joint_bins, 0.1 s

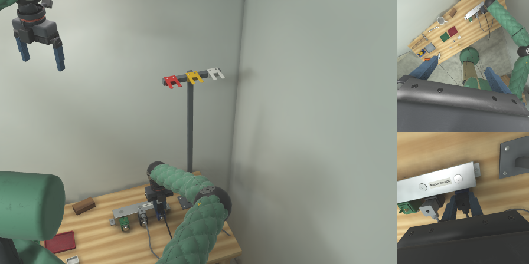R joints 75 -1 -116 53 93 -61 12, 863 149 809, -1 0 -100, 71 -71 0, 27. L joints -5 138 32 110 142 -90 37, 561 313 1650, 0 0 -100, 0 -100 0, 110. Torso joints 871. Camera -249 -514 2298, 70 31 -64, 41 -91 1

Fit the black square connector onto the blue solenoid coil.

129 129 128 130 128 128 129 0 129 128 128 128 128 128 128 255 128
